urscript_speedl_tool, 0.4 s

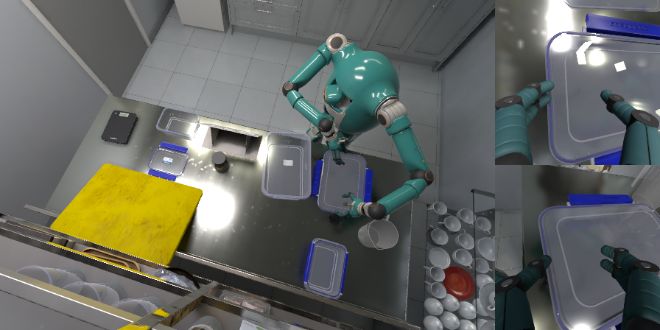R 492 1325 540, 54 68 -50, -47 -25 -85, 74, tips 0 -48 145, 12 43 147, -12 43 147. L 447 1318 271, -32 89 32, 32 -22 92, 72, tips 0 44 146, 12 -42 146, -12 -48 147. Base. Camera 2246, -3 93 35, 100 4 0

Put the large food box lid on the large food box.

speedl(in_tool([0.168, 0.055, -0.152, 0.00, 0.00, 0.00]), a=5) # right
rq_move(136) # right
set_thumb([0.000, 0.010, 0.000]) # right
set_index([0.000, 0.000, 0.000]) # right
set_middle([0.000, 0.000, 0.000]) # right
speedl(in_tool([0.082, 0.055, -0.210, 0.00, 0.01, -0.01]), a=5) # left
rq_move(140) # left
set_thumb([0.000, 0.000, 0.000]) # left
set_index([0.000, 0.000, 0.000]) # left
set_middle([0.000, 0.011, -0.001]) # left
set_base([0.000, 0.000, 0.000])
